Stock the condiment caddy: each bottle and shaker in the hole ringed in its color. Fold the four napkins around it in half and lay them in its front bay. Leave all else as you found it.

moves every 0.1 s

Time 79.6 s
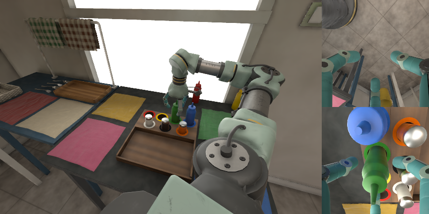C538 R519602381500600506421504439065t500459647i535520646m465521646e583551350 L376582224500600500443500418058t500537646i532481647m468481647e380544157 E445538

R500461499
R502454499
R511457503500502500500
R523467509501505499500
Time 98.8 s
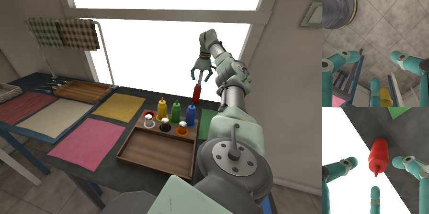C538 R558593435503599512403505478065t500459647i535520646m465520646e564553360 L376582224500600500443500418058t500537646i532481647m468481647e380544157 E445538

hold
hold
R499500498t500504500i497498500m503498500
R499502498t500503499i496498499
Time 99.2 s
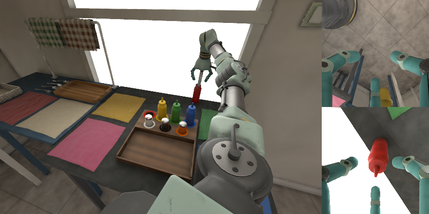C538 R558593435503599512403505478062t500461647i534519646m466519646e564553360 L376582224500600500443500418058t500537646i532481647m468481647e380544157 E445538

R500505499499500500500t500503500i497499500
R501508499t500503499i496498499m504498499
R500513499498500500500t500507499i491495498m509495498
R499517499498500500500t500500501i501500500m500500501
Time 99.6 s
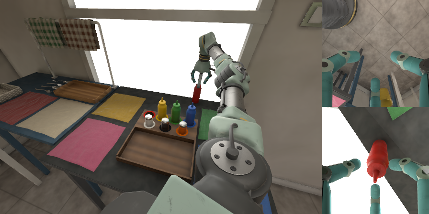C538 R558597435503599510403505478049t500466646i527516645m472516645e564554361 L376582224500600500443500418058t500537646i532481647m468481647e380544157 E445538

R499519499498500501500t500498501
R500519499m495503501
R501517498i502501501
R501513498
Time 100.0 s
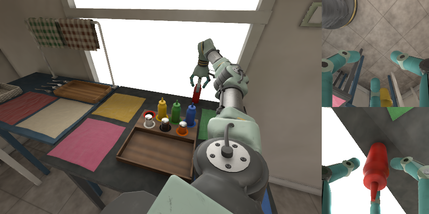C538 R558604435502600509403504478058t500463647i532518646m468518647e563556361 L376582224500600500443500418058t500537646i532481647m468481647e380544157 E445538

R500509498
R500505498
hold
hold
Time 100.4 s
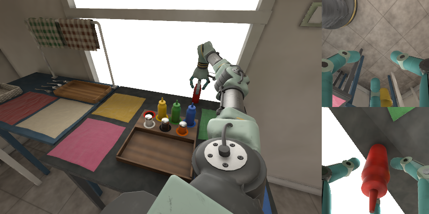C538 R558607435502600509403504478058t500463647i532518647m468519646e564557360 L376582224500600500443500418058t500537646i532481647m468481647e380544157 E445538

hold
Rt500504500i496498500m503498500
Rt500505500m504498500
Rt500505500i496498500m504498500
Rt500505500i496498500m504498500
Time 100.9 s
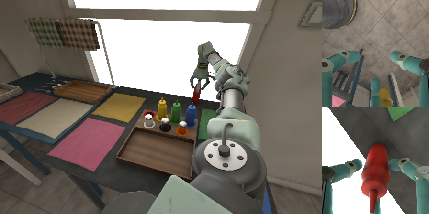C538 R558607435502600509403504478049t500468647i528516647m471517646e564557360 L376582224500600500443500418058t500537646i532481647m468481647e380544157 E445538

Rt500505500i496497500m504498500
Rt500505500i496497500m504498500
Rt500505500i499500500m504498500
Rt500502499i497499499m502499499
Rt500506498i492495497m507495497
Rt500509496i487491495m512492495
Rt500510496i486491494m513492495
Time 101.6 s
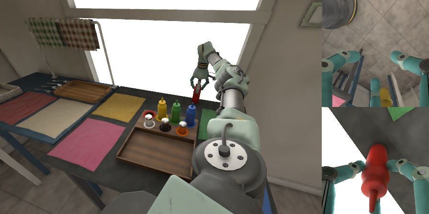C538 R558607435502600509403504478041t500473646i525514646m475515646e564557360 L376582224500600500443500418058t500537646i532481647m468481647e380544157 E445538

Rt500511496m514492495
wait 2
R499495497m513493495
R498491496
R495484494
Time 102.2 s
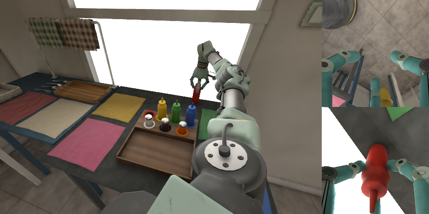C538 R557605435502600509403504478040t500473646i525514646m475515646e564557360 L376582224500600500443500418058t500537646i532481647m468481647e380544157 E445538

R490478492500499500500
R478476489500497500500
R467478487500495500500
R459482485500494500500
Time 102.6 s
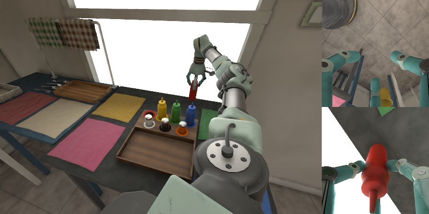C538 R549598431502600509404504474040t500473646i525514646m475515646e565555360 L376582224500600500443500418058t500537646i532481647m468481647e380544157 E445538

R456484485500493500500
R455485486500493500500
R455486486500492500500
R455489486500492500500e485498506 Le500500502
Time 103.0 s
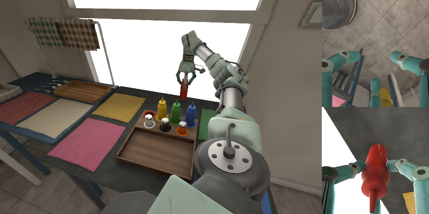C538 R533594427501600509406505465040t500473646i525514646m475515646e563555361 L376582224500600500443500418058t500537646i532481647m468481647e380544157 E445538

R454493485500491500500
R454496485500491501500
R454497485499490501500
R454498486499490501500
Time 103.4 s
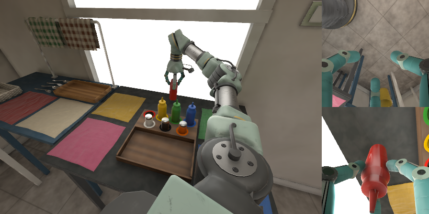C538 R516592422500600509411504455040t500473646i525514646m475515646e558555363 L376582224500600500443500418058t500537646i532481647m468481647e380544157 E445538

R454498486500490500500e476499508
R454498486500490500500e477495507 Le500499501
R455498485500490500500e477496506
R457498481500490501500e477498506
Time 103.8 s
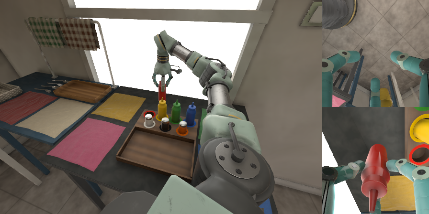C538 R499593417499600508417504444040t500473646i525514646m475515646e550554365 L376582224500600500443500418058t500537646i532481647m468481647e380543157 E445538

R460497476500492500500
R468498468500495500500
R476498460
R483498455
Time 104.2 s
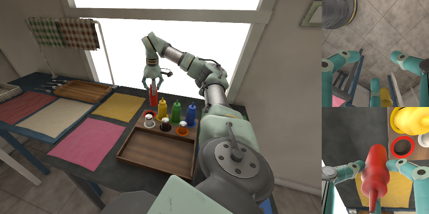C538 R488593406499600509421504439040t500473646i525514646m475515646e547554366 L376582224500600500443500418058t500537646i532481647m468481647e381543157 E445538

R486498454
R488500460
R490504468
R494506481
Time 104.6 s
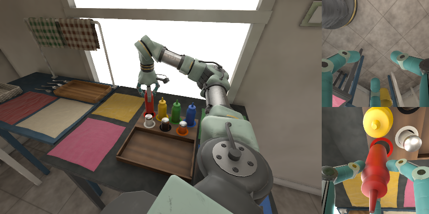C538 R484594392499600509421504439040t500473646i525514646m475515646e548556366 L376582224500600500443500418058t500537646i532481647m468481647e380543157 E445538

R497507491
R500504498
R501501499
hold
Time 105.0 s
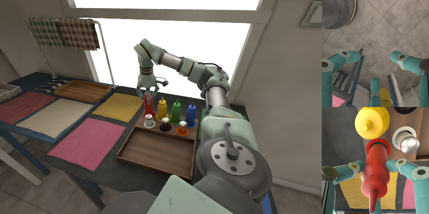C538 R483596391498600508421504439040t500473646i525514646m475515646e549557366 L376582224500600500443500418058t500537646i532481647m468481647e380543157 E445538

hold
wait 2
R500499499
R500500499
R501502498
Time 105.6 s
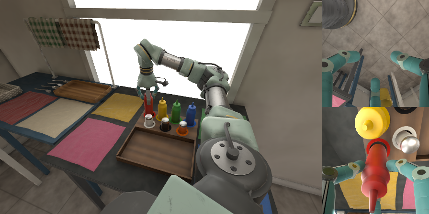C538 R483596391498600508421504439040t500473646i525514646m475515646e549557366 L376582224500600500443500418058t500537646i532481647m468481647e380543157 E445538

R501503498
R501504498
R501504499
R500504499
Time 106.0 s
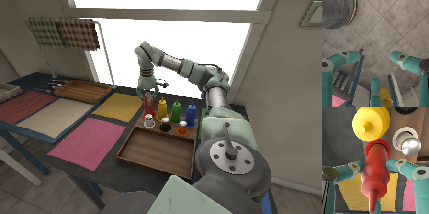C538 R483598391499600508421504439040t500473646i525514646m475515646e549558365 L376582224500600500443500418058t500537646i532481647m468481647e380543157 E445538

R500504499
R500505498
R501505498
R501505499
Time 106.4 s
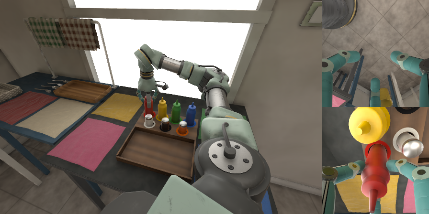C538 R483601391498600508421504439040t500473646i525514646m475515646e549559365 L376582224500600500443500418058t500537646i532481647m468481647e380543157 E445538

R501504499
R500504499
R500504499
R500505499
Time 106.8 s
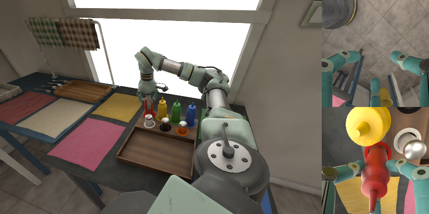C538 R483603391498600508421504439040t500473646i525514646m475515646e550560365 L376582224500600500443500418058t500537646i532481647m468481647e380543157 E445538

R501505498
R501505498
R501503499
R501498499
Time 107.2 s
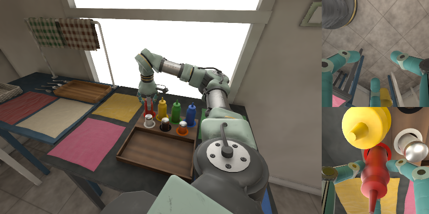C538 R483605391498600509421504439040t500473646i525514646m475515646e550561365 L376582224500600500443500418058t500537646i532481647m468481647e380543157 E445538

hold
hold
R500498499
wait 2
Rt500509497i490493496m510493496
Rt500503499i496497499m504497499
Rt500499500i501500500m499500500
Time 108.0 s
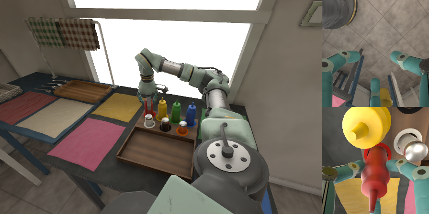C538 R483604391498600508421504439042t500472647i526514647m474515646e550561365 L376582224500600500443500418058t500537646i532481647m468481647e380543157 E445538

R501499499t500498500i501501500m498501500
Rt500497500i502502500m497502500
Rt500496500i503502500m497502500
Rt500492500i506504500m494504500
Rm496503500
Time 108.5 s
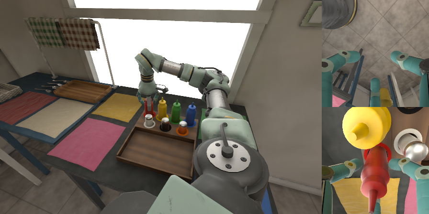C538 R483605391498600508421504439054t500465647i530518647m469518646e550561365 L376582224500600500443500418058t500537646i532481647m468481647e380543157 E445538

Rm497502500
hold
Ri501500500
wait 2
R500494499
R500489499
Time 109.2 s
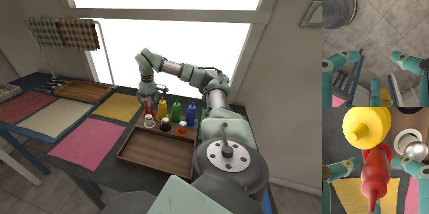C538 R483604391498600508421504439059t500462647i533519647m468519646e550560365 L376582224500600500443500418058t500537646i532481647m468481647e380543157 E445538

R500480499
R501472499
R500460499
R499452497500499500500e490476502 Le499501502
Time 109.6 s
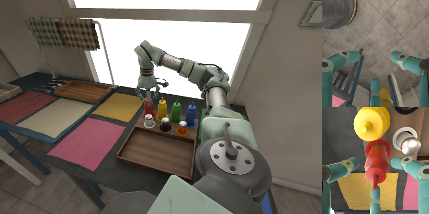C538 R483595391498600508421504439059t500462647i533519647m468519646e549557366 L376582224500600500443500418058t500537646i532481647m468481647e380543157 E445538

R494455488500498500500e488473502
R487465478500497500500e486474502
R479480466499495499500e483481502
R473490458498494499500
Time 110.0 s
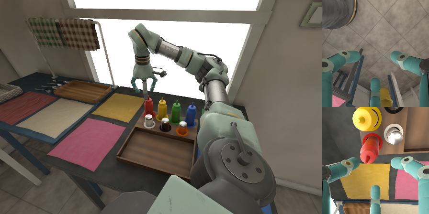C538 R479583385498600508423504436059t500462647i533519647m468519646e545549366 L376582224500600500443500418058t500537646i532481647m468481647e380544157 E445538

R471497454498494499500
R470498453498494500500
R471499453498493500500
R471499453498493500500e466495502
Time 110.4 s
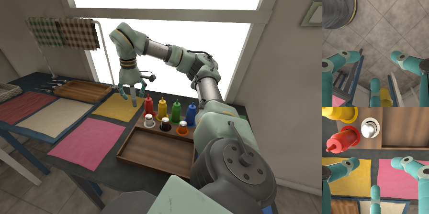C538 R470582371499600506428503431059t500462647i533519647m468519646e536547367 L376582224500600500443500418058t500537646i532481647m468481647e380543157 E445538

R471499454498493499500
R471499454498494500500
R471499454498493500500
R470499454498493500500
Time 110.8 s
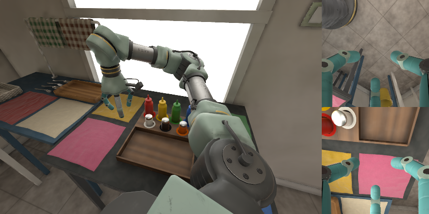C538 R458582352499600504434502425059t500462647i533519647m468519646e523546368 L376582224500600500443500418058t500537646i532481647m468481647e380544157 E445538

R470499454498493499500
R471499454498494499500
R475499460498495500500
R480499467498495500500
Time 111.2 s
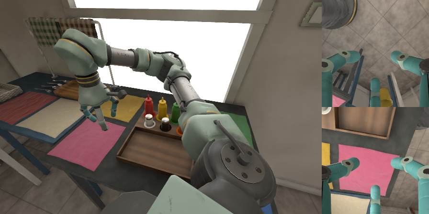C538 R448582336500600502441501420059t500462647i533519647m468519646e507546365 L376582224500600500443500418058t500537646i532481647m468481647e381544157 E445538

R487499478
R492499486499498500500
R497499493
hold
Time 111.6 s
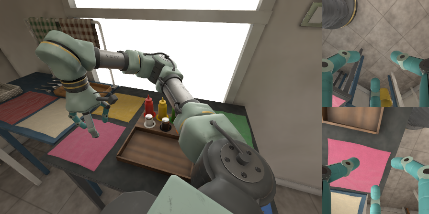C538 R443582330500600500443500418059t500462647i533519647m468519646e500546364 L376582224500600500443500418058t500537646i532481647m468481647e381544157 E445538

hold
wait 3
R502499501
hold
hold
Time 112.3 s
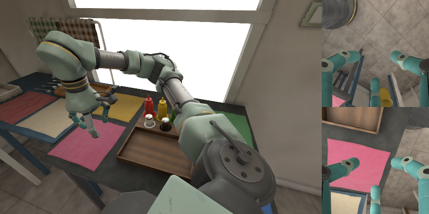C538 R444582330500600500443500418059t500462647i533519647m468519646e501546364 L376582224500600500443500418058t500537646i532481647m468481647e381544157 E445538

hold
B500501500
R501499500 B498509500
B494523500
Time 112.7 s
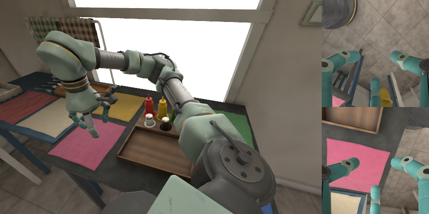C538 R444582330500600500443500418059t500462647i533519647m468519646e500546363 L376582224500600499443499418058t500537646i532481647m468481647e380544156 E445538

B492534500
B492533500
B495522500
B498508498
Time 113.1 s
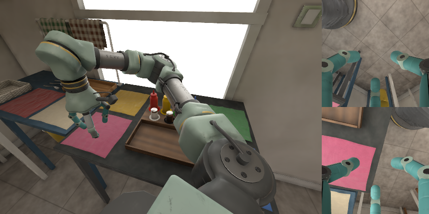C537 R444581331500600501443501418059t500462647i533519647m468519646e502546368 L376583225500600501443501418058t500537646i532481647m468481647e382544161 E445538

B500499492
B501497483
B501498475
B500500467
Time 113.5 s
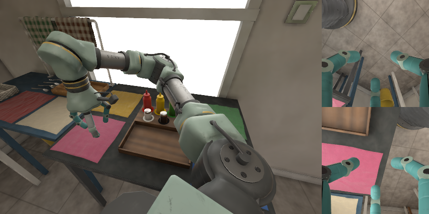C538 R444583330500600500443500418059t500462647i533519647m468519646e499546362 L376582224500600499443499418058t500537646i532481647m468481647e381543155 E445538

B499501460
B499501452
B500500445
B500500438
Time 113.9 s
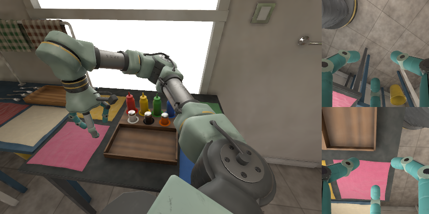C538 R444582330500600500443500418059t500462647i533519647m468519646e498546364 L376582224500600500443500418058t500537646i532481647m468481647e382544155 E445538

B500500432
B500500428
B501500424
B500500420
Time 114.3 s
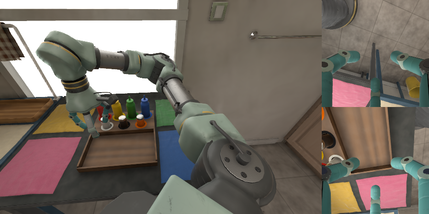C538 R444582330500600500443500418059t500462647i533519647m468519646e497546364 L376582224500600500443500418058t500537646i532481647m468481647e383544154 E445538

B500500417
B500500415
B500500414
B500500413
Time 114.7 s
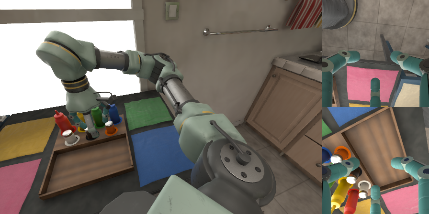C538 R444582330500600500443500418059t500462647i533519647m468519646e496546363 L376582224500600500443500418058t500537646i532481647m468481647e383544153 E445538

B500500414
B500500415
B500500417
B500500420
